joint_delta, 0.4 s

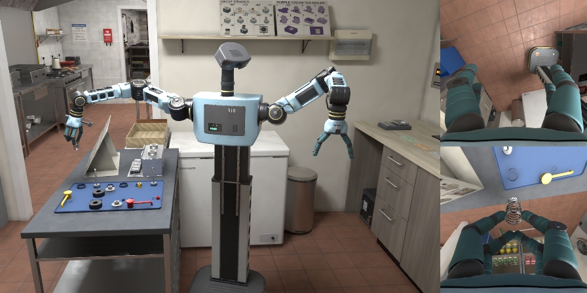R joints 59 121 -75 74 100 -71 -53, 171 -780 267, 4 -25 -97, 99 14 1, 22, tips 19 -19 130, 19 19 131, -19 7 127, -19 -6 127. L joints 20 129 -21 106 -54 84 -90, 345 478 367, 0 0 -100, 0 -100 0, 112, tips 19 66 131, 19 -66 131, -19 -66 131, -19 66 131. Torso joints 833. Base. Camera 1726 351 820, -93 -21 -31, -23 97 1

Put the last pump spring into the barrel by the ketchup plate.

R482552600492507401475485t500510496i500482493m500497498r500503498 L500500501500500500500500 B500500500
